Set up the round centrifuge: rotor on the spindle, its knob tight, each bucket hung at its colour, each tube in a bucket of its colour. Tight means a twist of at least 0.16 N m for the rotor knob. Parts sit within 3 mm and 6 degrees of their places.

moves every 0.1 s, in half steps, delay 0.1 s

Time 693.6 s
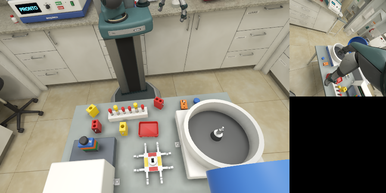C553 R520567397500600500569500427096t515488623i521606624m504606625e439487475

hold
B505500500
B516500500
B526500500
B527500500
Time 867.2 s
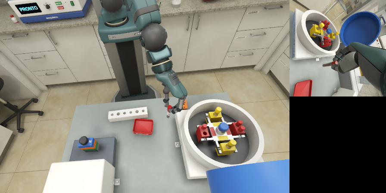C553 R520610315481596481572501430009t516534624i524558626m507558626e477506404

R610474445498488500500
R601478449498490498500
R571490464498494498500
R542506481498496500500
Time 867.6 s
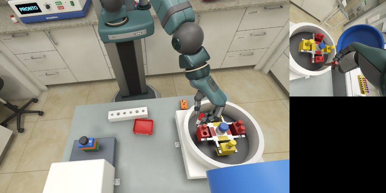C553 R542605303483596480577500436009t516534624i524558626m507558626e486516397

R518522491
R505532497
R500524500
R500512502
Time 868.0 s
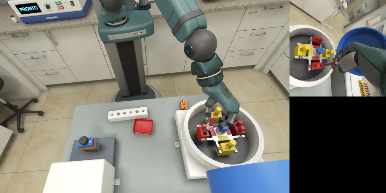C553 R546610301483596479578500438009t516534624i524558626m507558626e488520395

hold
R500502500500500500500
hold
hold
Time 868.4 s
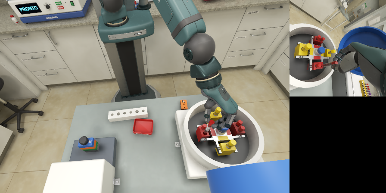C553 R546611301483596479578500438009t516534624i524558626m507558626e488520395

hold
R498510502501504496500
R498520502501508494500
R498528500501506494500
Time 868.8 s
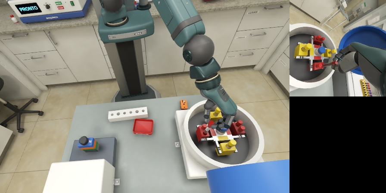C553 R545613302485597480576498435009t516534624i524558626m507558626e488521395

R500532500
R500538500
R500542500
R500544500
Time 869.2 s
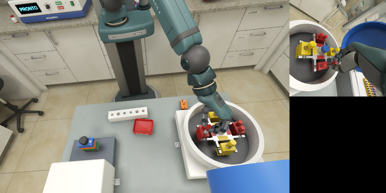C553 R546621302486597480575498434009t516534624i524558626m507558626e490524393

R500540500
R500526500
hold
hold
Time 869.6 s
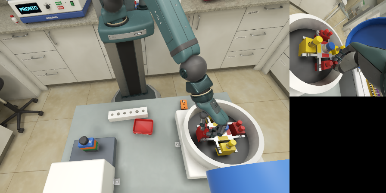C553 R546627302486597480575498434009t516534624i524558626m507558626e491527391

R500500500
hold
hold
hold
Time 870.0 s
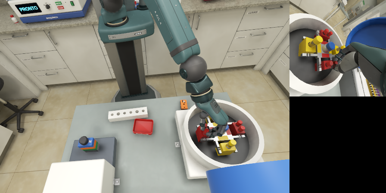C553 R546627301486597480575498434009t516534624i524558626m507558626e491527391

hold
R498502500t500503499i500498499m500498499
Rt500499500i500499500m500499500
R500502500t500498500i500502500m500502500
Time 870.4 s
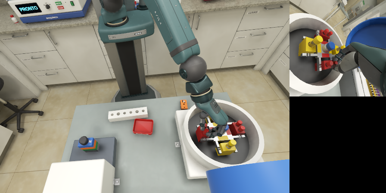C553 R545627301486597480575498434010t515533624i524558625m507558626e491527391

Rt500496500i500505500m500505500
Rt500494500i500508500m500509500
Rt500496500i500506500m500507500
Rt500499500i500503500
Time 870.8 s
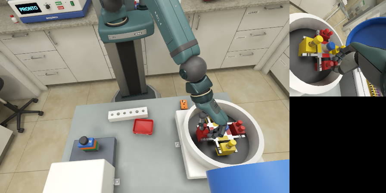C553 R546628301486597480575498434021t515528624i524564626m507564626e491527391

hold
Rm500500499
hold
R500488502t500490500i500510500m500510500
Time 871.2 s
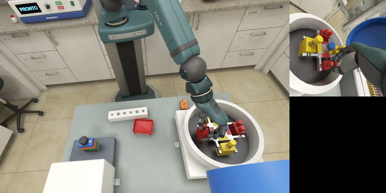C553 R546628301486597480575498434023t515528624i524566626m507566625e491527391

R500462502t500478500i500522500m500522500
R503432507503504496500t500467500i500532500m500527501
R507410516505508495500t500470499i500530499m500530500
R514398523510510492500t500479498
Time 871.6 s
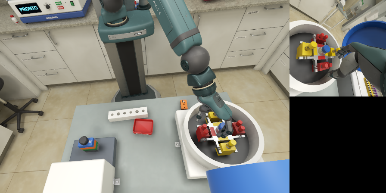C553 R546614303487598482574497432084t515497625i524598626m507595626e489520395

R519394530512514490500i500508498
R522398536514516488500
R524408539515518486500
R522428534514518488500
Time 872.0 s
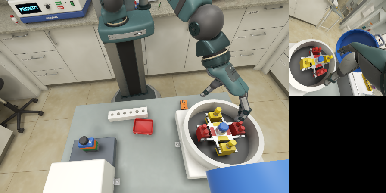C553 R551593311495600493565498424096t515488623i524606624m507606626e486511403

R514464523512514492500
R508490512507510493500
R503500505505506497500
R502502502502504498500
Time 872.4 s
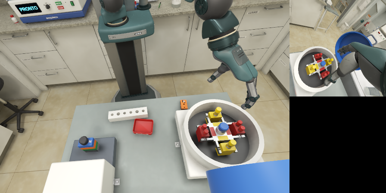C553 R554588315500600499558500419096t515488623i524606624m507606626e486509406

hold
hold
hold
hold
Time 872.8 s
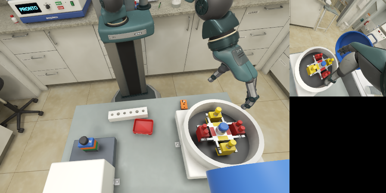C553 R554588315500600499557500418096t515488623i524606624m507606626e486509406

hold
hold
hold
hold
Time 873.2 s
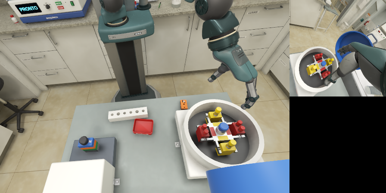C553 R554588315500600499558500418096t515488623i524606624m507606626e486509406

hold
hold
hold
hold
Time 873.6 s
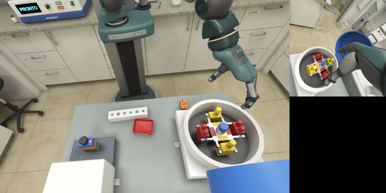C553 R554588315500600499558500418096t515488623i524606624m507606626e486509406

done
